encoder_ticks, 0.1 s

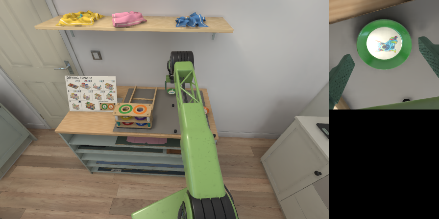R joints 20 73 52 0 54 6, 1072 -366 59, 0 0 -100, -44 -90 0, 104. Torso joints 816. Base. Camera 15 162 921, 66 -28 -69, -39 -92 0
2274,2882,2642,2047,2667,2119,104,816,0,0,2048

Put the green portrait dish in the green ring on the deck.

2274,2892,2640,2047,2658,2119,104,816,0,0,2048
